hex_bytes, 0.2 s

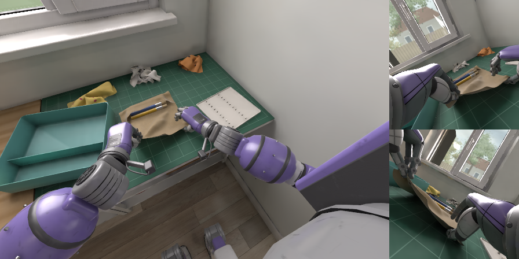R -53 473 346, -46 80 39, -50 -59 63, 27, tips 15 25 125, 21 67 126, 4 67 125, -13 66 122. L -186 419 246, 3 90 44, 32 41 -86, 0, tips 13 -43 124, 22 -50 126, 5 -51 125, -13 -47 122. Base. Head -23 56. Camera 500, 0 83 55, 100 0 0

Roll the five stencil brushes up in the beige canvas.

8007D97FE816801803CFA7FE82A8008007D98008007D98008007D0800800800800800800800FFF800800800800800800800800800800800800800800800800800
